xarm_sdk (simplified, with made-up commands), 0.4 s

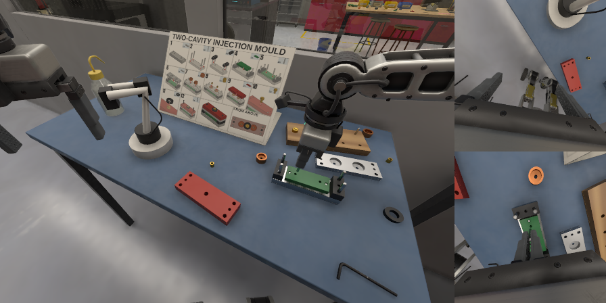R 398 -206 925, 0 1 -100, 86 -50 0, 4. L 349 250 1071, 0 0 -100, 20 -98 0, 110. Base. Camera 121 -5 1253, 70 -5 -71, -6 -100 0
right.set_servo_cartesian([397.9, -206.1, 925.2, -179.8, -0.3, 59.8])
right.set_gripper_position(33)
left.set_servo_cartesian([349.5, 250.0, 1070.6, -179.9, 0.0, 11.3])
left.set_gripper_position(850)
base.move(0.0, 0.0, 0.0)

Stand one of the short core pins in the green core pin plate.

right.set_servo_cartesian([400.2, -205.5, 910.9, -180.1, 0.1, 59.8])
right.set_gripper_position(0)
base.move(0.2, 0.0, 0.0)
